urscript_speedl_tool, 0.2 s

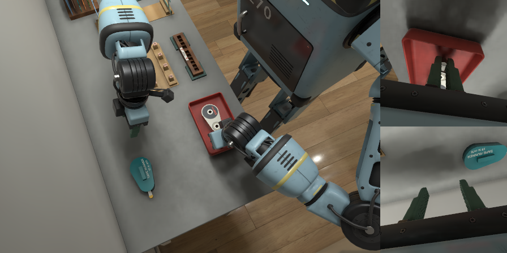R -163 718 321, -24 97 -11, 39 -1 -92, 58. L 101 824 323, -12 94 31, -93 -1 -36, 9. Base. Camera 856, 0 92 40, 100 0 0

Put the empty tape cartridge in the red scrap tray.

speedl(in_tool([0.000, -0.002, 0.000, 0.00, 0.00, 0.00]), a=5) # right
rq_move(121) # right
speedl(in_tool([0.008, -0.001, 0.037, 0.00, 0.00, 0.00]), a=5) # left
rq_move(254) # left
set_base([0.000, 0.000, 0.00])
